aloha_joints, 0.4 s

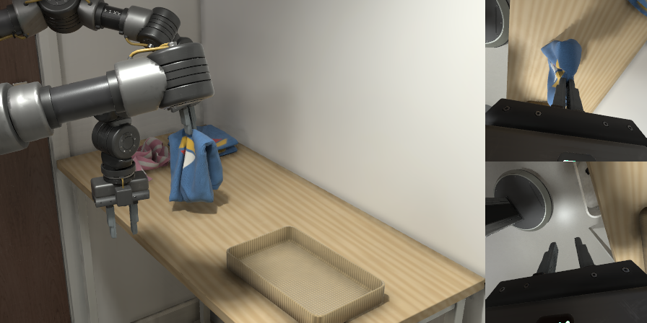R joints 105 28 -118 136 -66 -6 116, 373 -206 142, 0 0 -100, 97 -22 0, 34. L joints 108 -12 -128 51 -62 31 -105, 672 18 233, 17 0 -99, 98 13 17, 4. Torso joints 786. Base. Camera -137 -1405 867, 51 76 -41, 83 -56 0
[1.889, -0.204, -2.237, 0.884, -1.090, 0.542, -1.834, 0.04, 1.828, 0.492, -2.067, 2.375, -1.151, -0.100, 2.030, 0.30, 0.786, 0.000, 0.000, 0.000]

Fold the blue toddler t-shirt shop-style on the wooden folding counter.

[1.878, -0.216, -2.258, 0.868, -1.064, 0.540, -1.951, 0.00, 1.827, 0.491, -2.067, 2.375, -1.151, -0.101, 2.030, 0.30, 0.787, 0.000, 0.000, 0.000]
